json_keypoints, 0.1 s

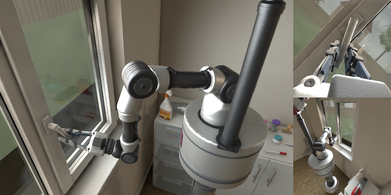R 573 320 1342, 92 28 28, 10 -84 53, 21. Camera 83 748 1905, 29 -78 -55, -94 -35 0
{"arm": {"points": [463.3, 286.4, 1307.6, 571.4, 337.5, 1330.6, 575.3, 302.7, 1352.4]}}

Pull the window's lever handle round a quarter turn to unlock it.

{"arm": {"points": [463.3, 257.2, 1325.9, 571.4, 304.7, 1349.5, 572.9, 289.9, 1363.6]}}
